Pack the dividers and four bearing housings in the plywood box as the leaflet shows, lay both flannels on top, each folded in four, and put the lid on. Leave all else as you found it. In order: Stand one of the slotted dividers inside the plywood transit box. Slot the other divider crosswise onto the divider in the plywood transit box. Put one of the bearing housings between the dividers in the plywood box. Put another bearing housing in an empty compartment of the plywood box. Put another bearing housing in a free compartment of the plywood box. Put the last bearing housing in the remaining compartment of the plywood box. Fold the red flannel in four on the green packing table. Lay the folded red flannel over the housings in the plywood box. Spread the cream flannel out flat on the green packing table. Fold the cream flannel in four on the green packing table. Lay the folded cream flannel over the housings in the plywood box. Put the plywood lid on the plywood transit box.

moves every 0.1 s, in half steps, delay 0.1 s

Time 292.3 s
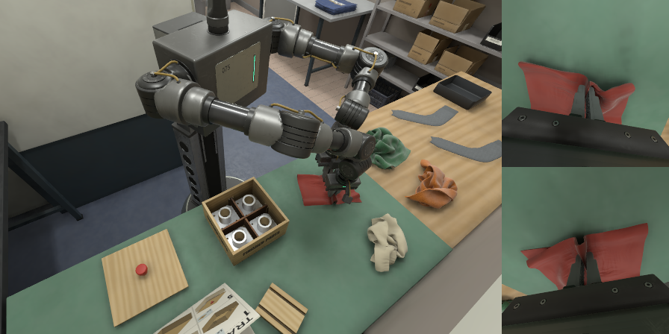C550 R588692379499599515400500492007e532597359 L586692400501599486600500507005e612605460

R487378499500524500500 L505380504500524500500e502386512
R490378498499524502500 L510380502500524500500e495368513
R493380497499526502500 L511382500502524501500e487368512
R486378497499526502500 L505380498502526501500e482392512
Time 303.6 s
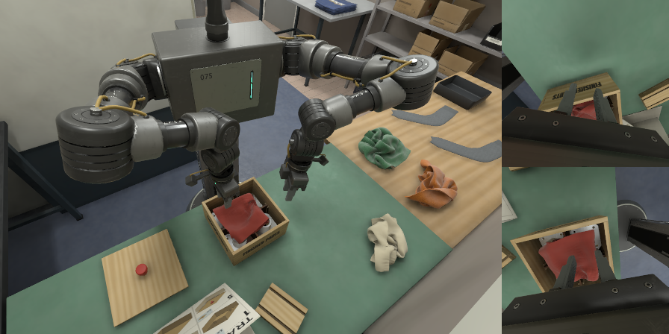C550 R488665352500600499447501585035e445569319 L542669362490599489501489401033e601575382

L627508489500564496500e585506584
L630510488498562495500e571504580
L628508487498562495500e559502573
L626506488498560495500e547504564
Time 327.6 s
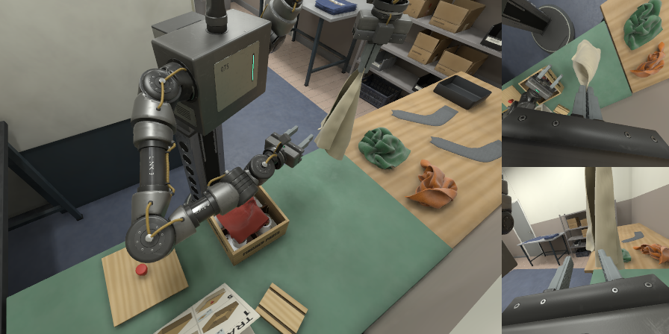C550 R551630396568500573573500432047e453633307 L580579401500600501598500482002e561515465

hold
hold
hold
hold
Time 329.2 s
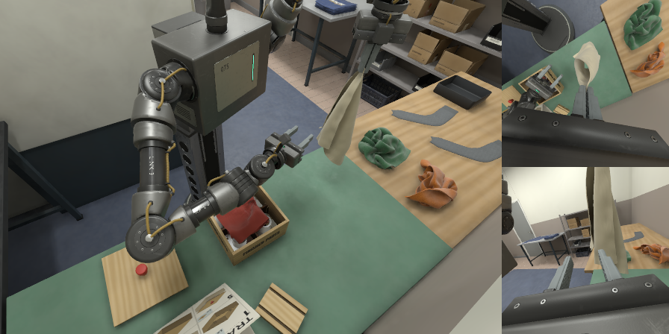C550 R551630396568500573573500432047e453633308 L580579401500600501598500482002e561515465

hold
hold
hold
hold
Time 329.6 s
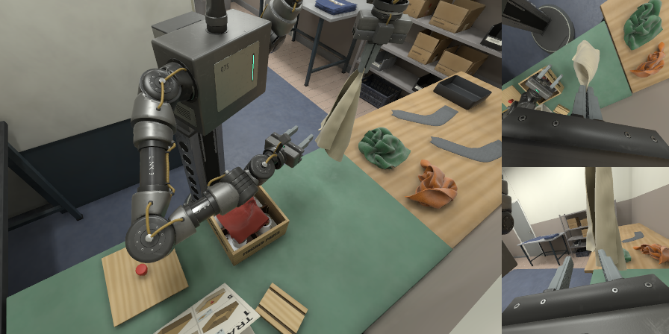C550 R551630396568500573573500432047e453633308 L580579401500600501598500482002e561515465

hold
hold
hold
hold
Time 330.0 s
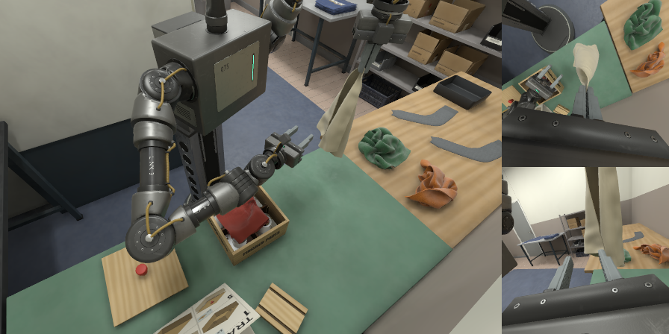C550 R551630396568500573573500432047e453633308 L580579401500600501598500482002e561515465

hold
hold
hold
hold
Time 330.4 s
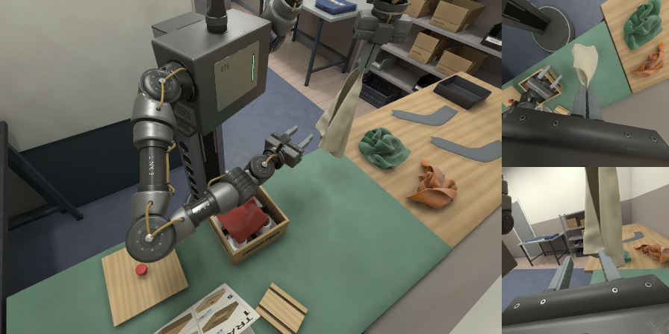C550 R551630396568500573573500432047e453633308 L580579401500600501598500482002e561515465

hold
hold
hold
hold
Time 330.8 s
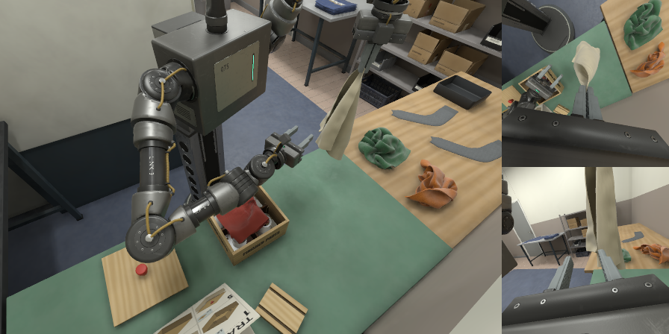C550 R551630396568500573573500432047e453633308 L580579401500600501598500482002e561515465

hold
hold
hold
hold
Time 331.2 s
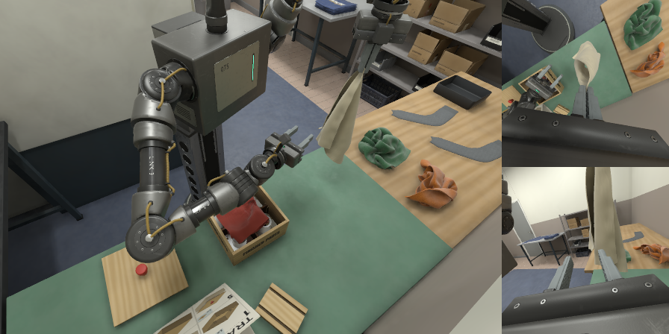C550 R551630396568500573573500432047e453633308 L580579401500600501598500482002e561515465

hold
hold
hold
hold
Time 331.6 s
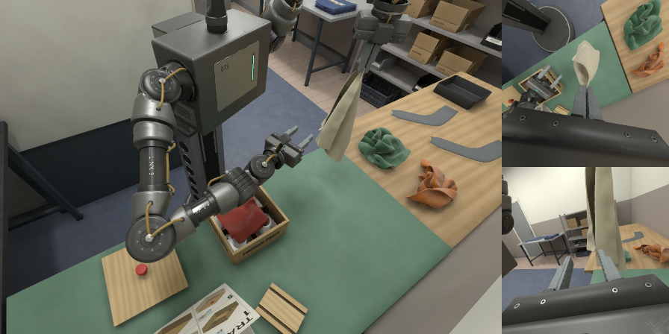C550 R551630396568500573573500432047e453633308 L580579401500600501598500482002e561515465

hold
hold
hold
hold
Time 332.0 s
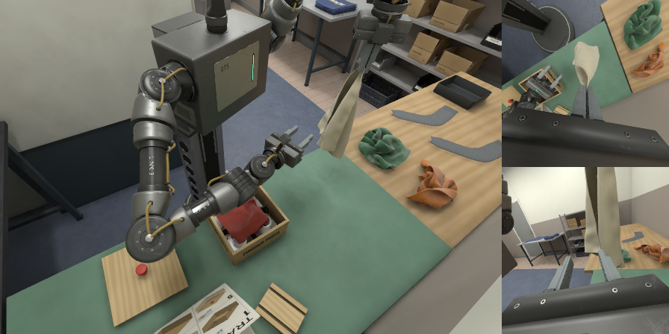C550 R551630396568500573573500432047e453633308 L580579401500600501598500482002e561515465

hold
hold
hold
hold
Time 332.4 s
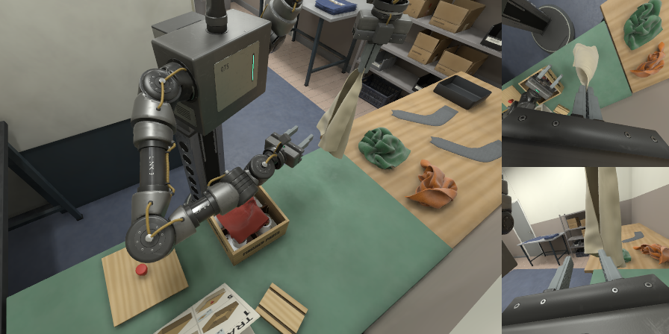C550 R551630396568500573573500432047e453633308 L580579401500600501598500482002e561515465

hold
hold
hold
hold
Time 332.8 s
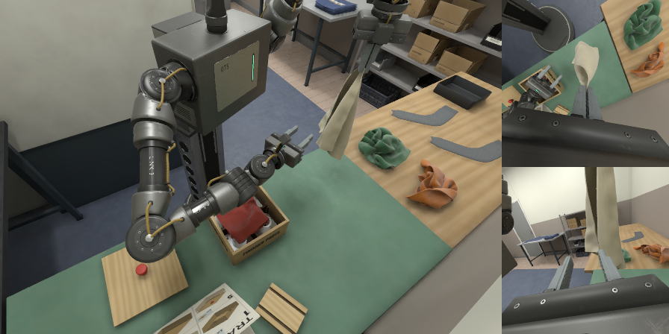C550 R551630396568500573573500432047e453633308 L580579401500600501598500482002e561515465

hold
hold
hold
hold
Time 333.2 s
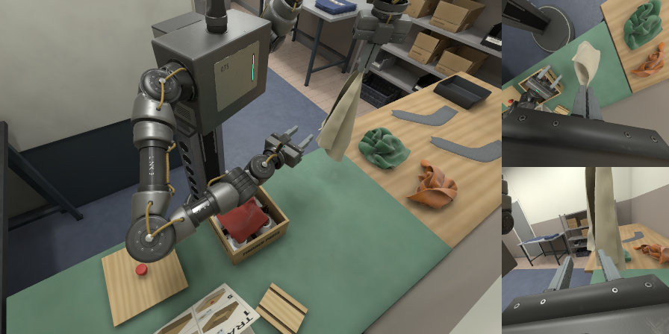C550 R551630396568500573573500432047e453633308 L580579401500600501598500482002e561515465

hold
hold
hold
hold
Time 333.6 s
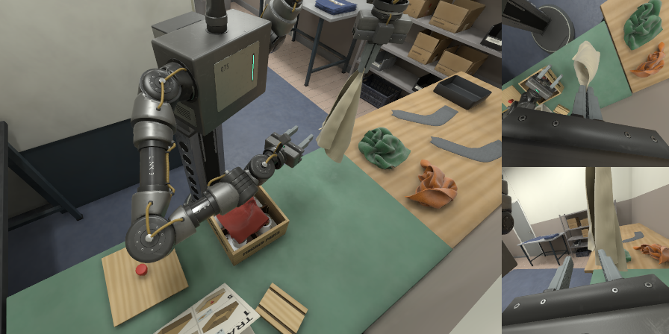C550 R551630396568500573573500432047e453633308 L580579401500600501598500482002e561515465

hold
hold
hold
hold
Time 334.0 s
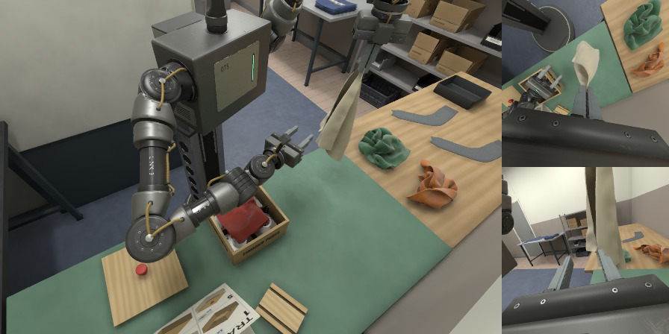C550 R551630396568500573573500432047e453633308 L580579401500600501598500482002e561515465

hold
hold
hold
hold
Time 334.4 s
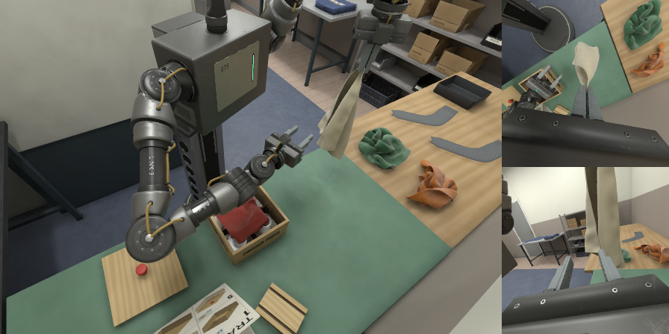C550 R551630396568500573573500432047e453633308 L580579401500600501598500482002e561515465

hold
hold
hold
hold
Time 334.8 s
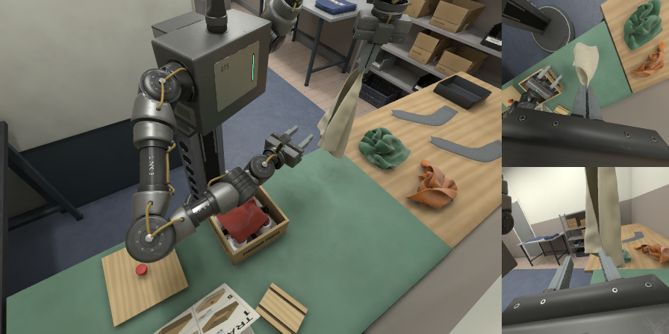C550 R551630396568500573573500432047e453633308 L580579401500600501598500482002e561515465

hold
hold
hold
hold
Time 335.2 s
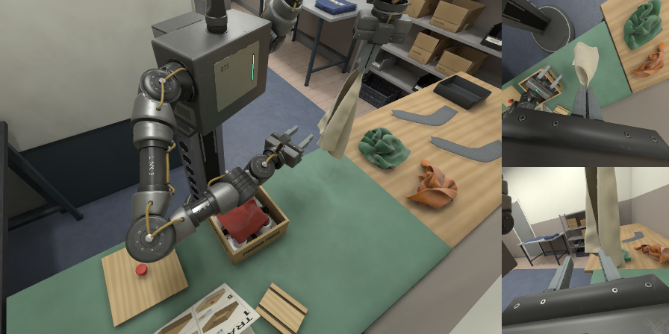C550 R551630396568500573573500432047e453633308 L580579401500600501598500482002e561515465

hold
hold
hold
hold
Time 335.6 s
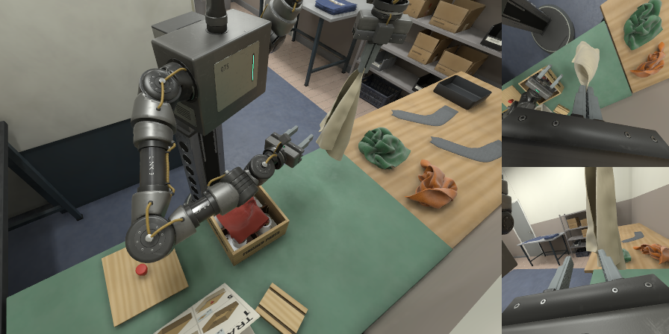C550 R551630396568500573573500432047e453633308 L580579401500600501598500482002e561515465

hold
hold
hold
hold
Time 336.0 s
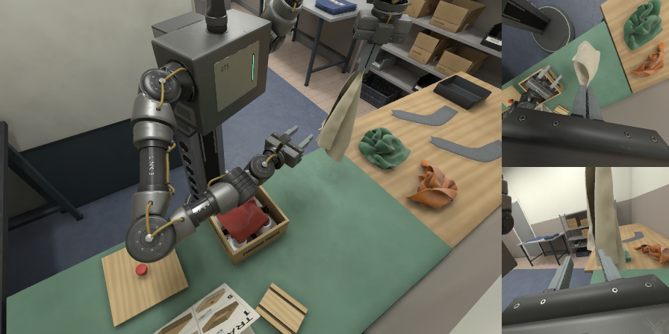C550 R551630396568500573573500432047e453633308 L580579401500600501598500482002e561515465

hold
hold
R501502503500500500507
R506512511
R512526524
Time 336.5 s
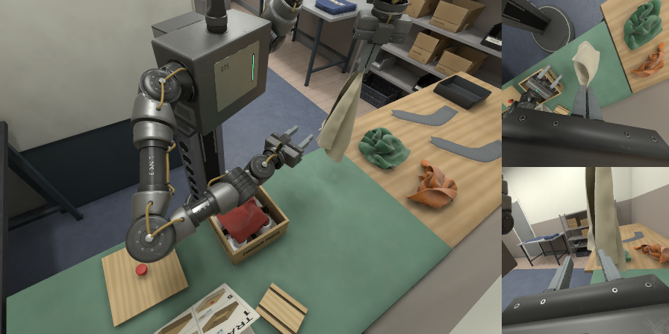C550 R551630396568500573573500432047e453633308 L580579401500600501598500482002e561515465

R522546541
R532556554
R541550560
R547532560
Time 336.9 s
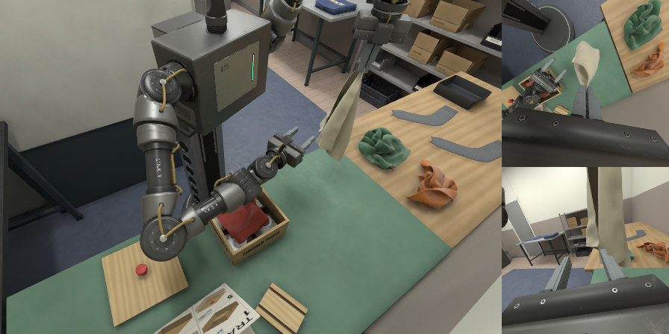C550 R554637402568500573573500432054e458640312 L580579401500600501598500482002e561515465

R547514549
R544506535
R537500509e536496508
R530498489
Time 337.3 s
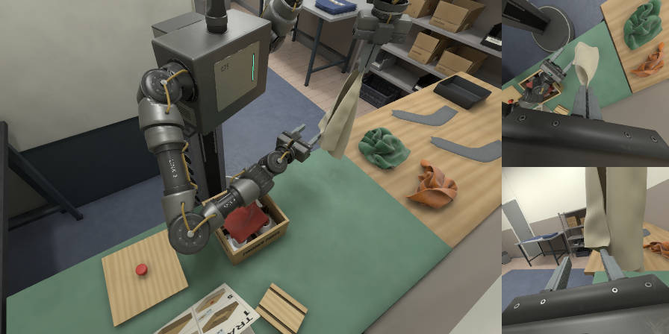C550 R564641412568500573573500432054e471647319 L580579401500600501598500482002e561515465

R528498474
R526496474
R521486480
R513470488
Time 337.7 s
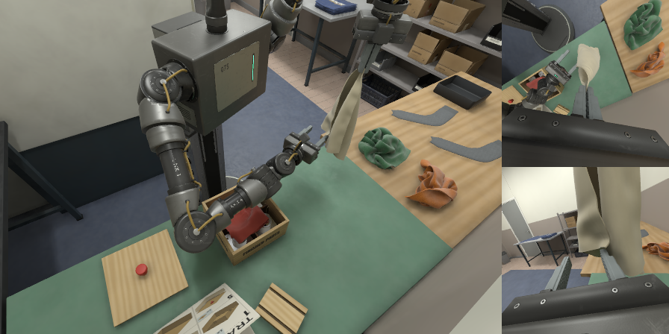C550 R569641408568500573573500432054e473644318 L580579401500600501598500482002e561515465

R506458496
R501454498
R498458499
R498466499
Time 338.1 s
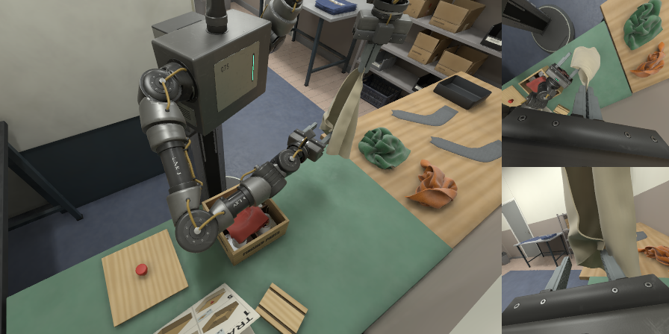C550 R570633407568500573573500432054e475640316 L580579401500600501598500482002e561515465

R499480502
hold
hold
R500500500
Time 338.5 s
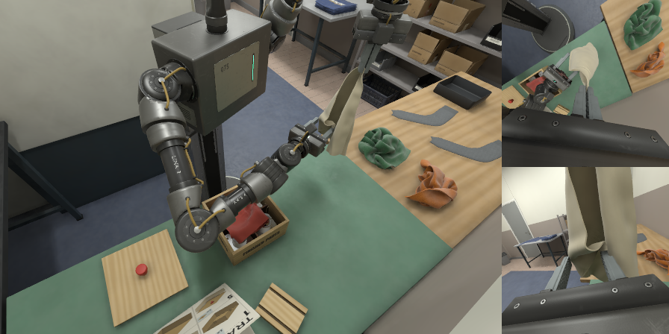C550 R570630407568500573573500432054e476638315 L580579401500600501598500482002e561515465

hold
hold
hold
hold
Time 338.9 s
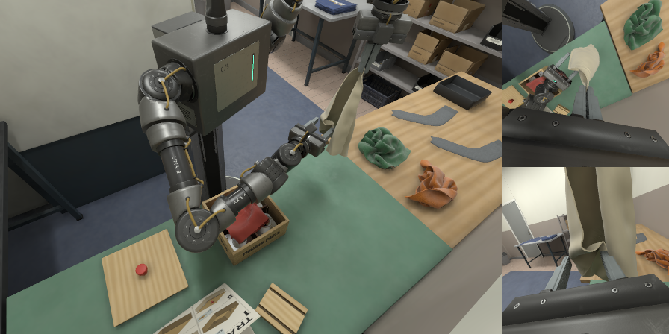C550 R570630407568500573573500432054e476638315 L580579401500600501598500482002e561515465

hold
hold
hold
hold
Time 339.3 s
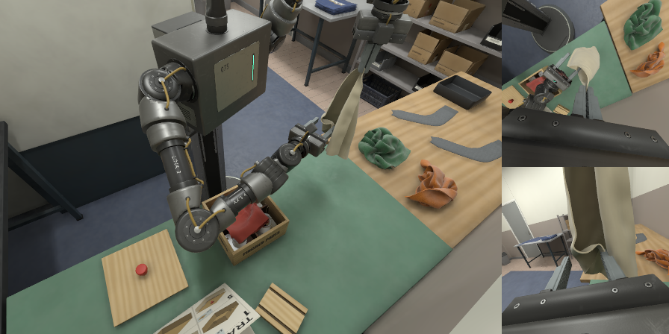C550 R570630407568500573573500432054e476638315 L580579401500600501598500482002e561515465

hold
hold
hold
hold
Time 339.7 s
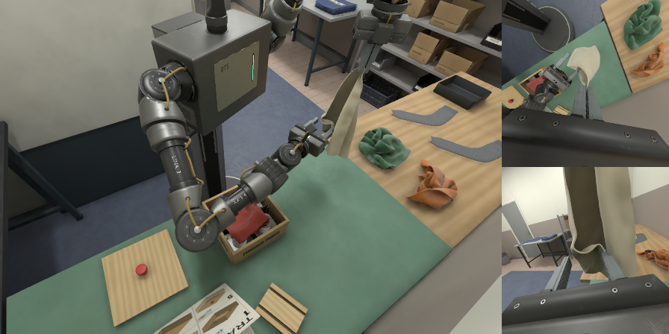C550 R570630407568500573573500432054e476638315 L580579401500600501598500482002e561515465

hold
hold
hold
hold
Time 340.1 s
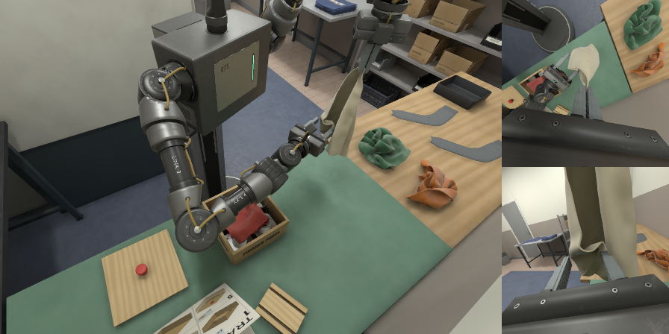C550 R570630407568500573573500432054e476638315 L580579401500600501598500482002e561515465

hold
hold
hold
hold
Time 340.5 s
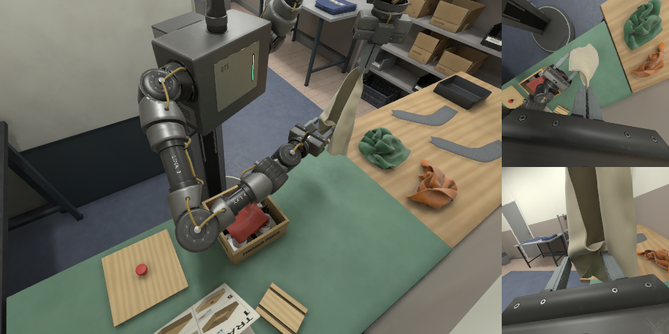C550 R570630407568500573573500432054e476638315 L580579401500600501598500482002e561515465

hold
hold
hold
hold
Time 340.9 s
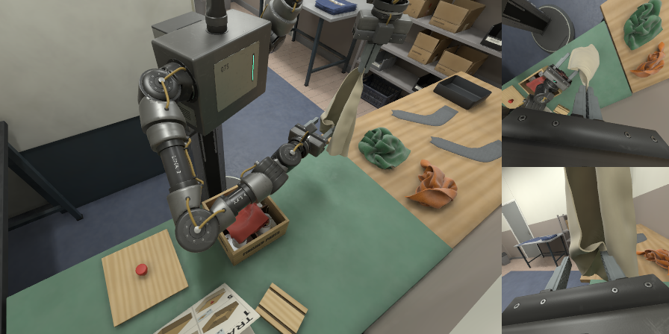C550 R570630407568500573573500432054e476638315 L580579401500600501598500482002e561515465

hold
hold
hold
hold
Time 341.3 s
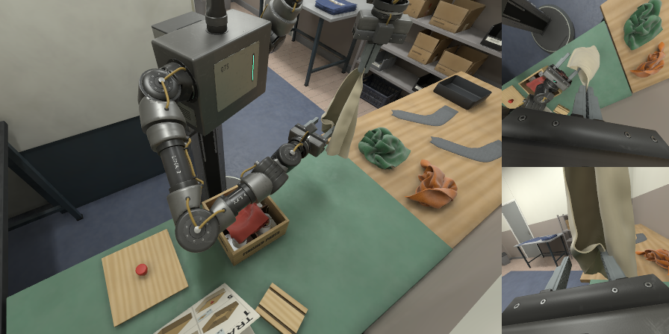C550 R570630407568500573573500432054e476638315 L580579401500600501598500482002e561515465

hold
hold
R499514497
R498530495
R497544492
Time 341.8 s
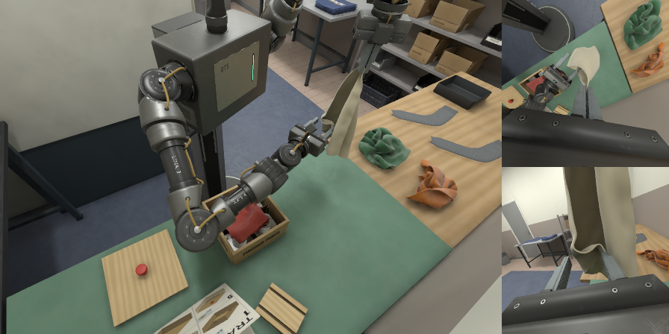C550 R570631407568500573573500432054e475639316 L580579401500600501598500482002e561515465

R497544490
R497542492
R499536493
R499522497
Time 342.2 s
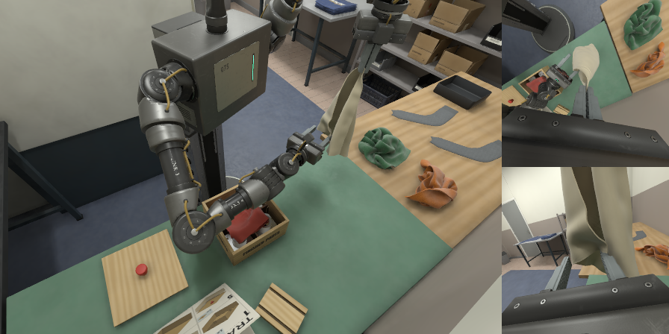C550 R570639405568500573573500432054e472644317 L580579401500600501598500482002e561515465

hold
hold
hold
hold
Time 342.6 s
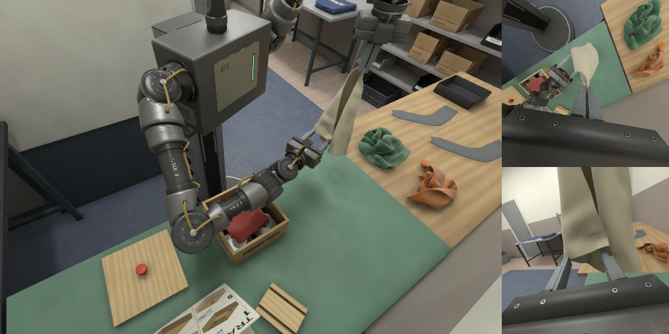C550 R570641405568500573573500432054e471644317 L580579401500600501598500482002e561515465

hold
hold
hold
hold
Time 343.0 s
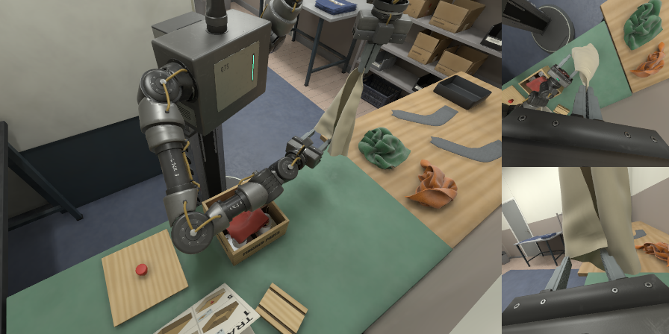C550 R570641405568500573573500432054e471644317 L580579401500600501598500482002e561515465

hold
hold
hold
hold
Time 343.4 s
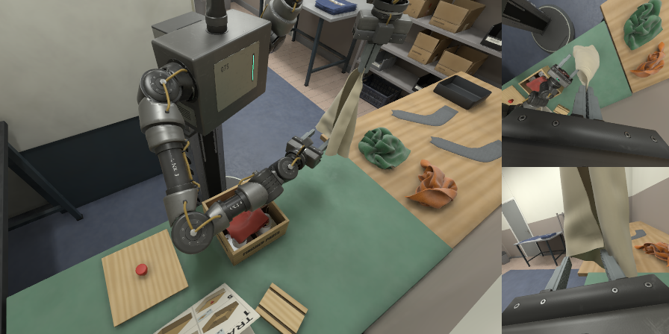C550 R570641405568500573573500432054e471644317 L580579401500600501598500482002e561515465

hold
hold
hold
hold
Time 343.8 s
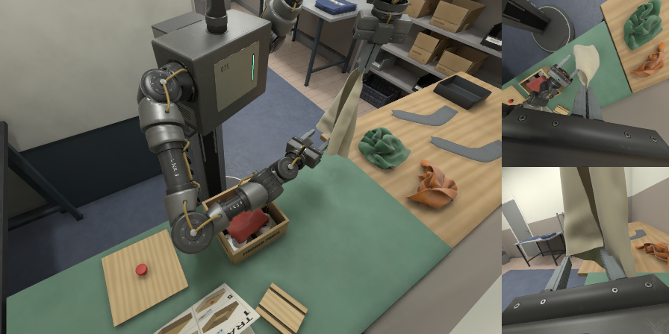C550 R570641405568500573573500432054e471644317 L580579401500600501598500482002e561515465

hold
hold
hold
hold
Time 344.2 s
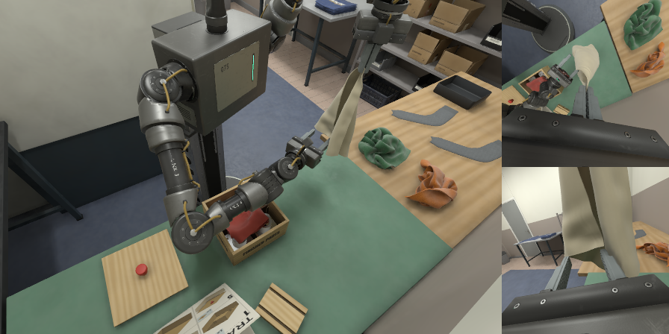C550 R570641405568500573573500432054e471644317 L580579401500600501598500482002e561515465

hold
hold
hold
hold
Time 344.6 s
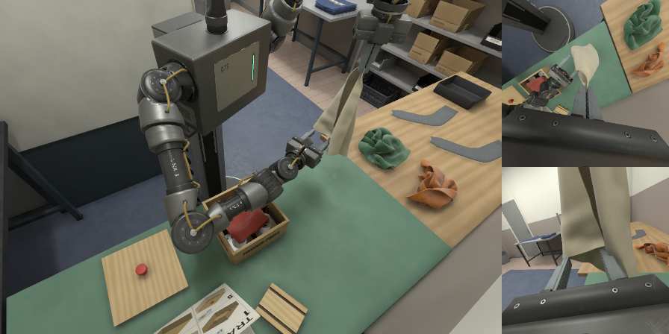C550 R570641405568500573573500432054e471644317 L580579401500600501598500482002e561515465

hold
hold
hold
hold
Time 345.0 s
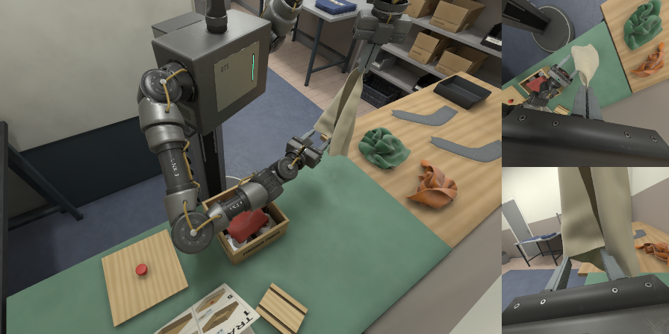C550 R570641405568500573573500432054e471644317 L580579401500600501598500482002e561515465

hold
hold
hold
hold
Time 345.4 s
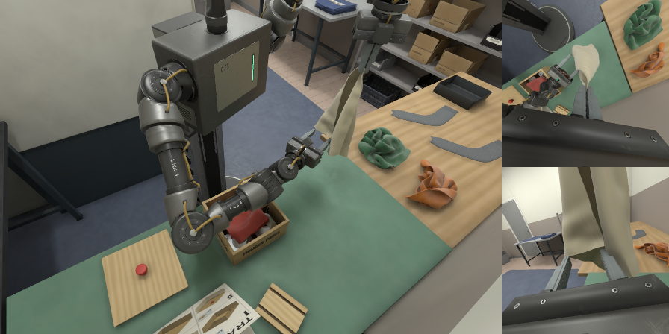C550 R570641405568500573573500432054e471644317 L580579401500600501598500482002e561515465

hold
hold
hold
hold
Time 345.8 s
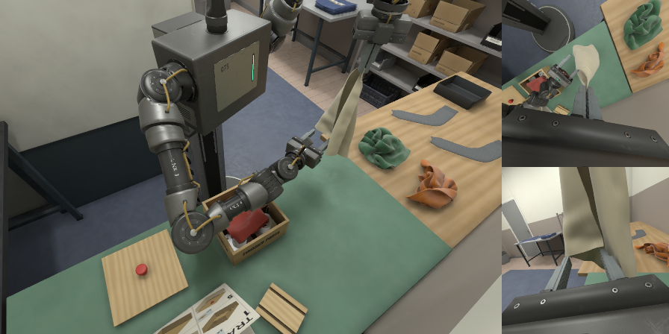C550 R570641405568500573573500432054e471644317 L580579401500600501598500482002e561515465

hold
hold
hold
hold
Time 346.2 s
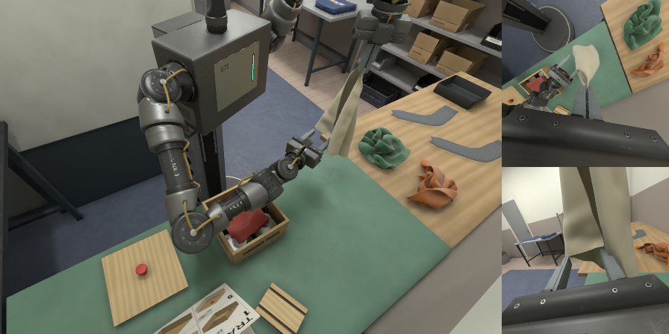C550 R570641405568500573573500432054e471644317 L580579401500600501598500482002e561515465

hold
hold
hold
hold
